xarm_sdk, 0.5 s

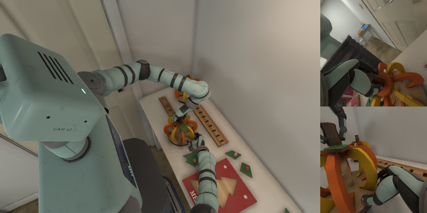R 388 131 30, -35 72 -61, 90 44 0, 27, tips 14 12 105, 13 66 105, 6 37 62. L 359 194 158, 0 0 -100, 100 6 0, 21, tips 12 -23 104, 20 -57 105, 6 -57 105. Base. Camera 132 -233 936, 17 57 -80, 91 -41 -10
right.set_servo_cartesian([388.0, 131.2, 29.9, 179.7, -52.6, 116.2])
right.set_gripper_position(286)
right.move_thumb(13.7, 12.0, 104.8)
right.move_index(12.8, 66.4, 105.3)
right.move_middle(5.6, 36.9, 62.0)
left.set_servo_cartesian([359.0, 194.1, 158.3, -179.8, 0.1, 93.6])
left.set_gripper_position(218)
left.move_thumb(12.3, -23.3, 103.7)
left.move_index(19.6, -56.5, 105.4)
left.move_middle(5.6, -56.7, 105.0)
base.move(0.0, 0.0, 0.0)

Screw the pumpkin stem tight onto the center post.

right.set_servo_cartesian([387.0, 130.6, 24.2, 179.8, -52.0, 116.1])
right.set_gripper_position(333)
right.move_thumb(5.3, 9.4, 103.5)
right.move_index(10.4, 70.0, 105.2)
right.move_middle(5.6, 36.9, 61.3)
left.set_servo_cartesian([359.6, 194.7, 158.7, -179.8, 0.1, 90.4])
left.set_gripper_position(62)
left.move_thumb(12.0, -26.9, 103.2)
left.move_index(20.0, -54.4, 104.3)
left.move_middle(4.7, -53.6, 104.4)
base.move(0.1, 0.0, 0.0)
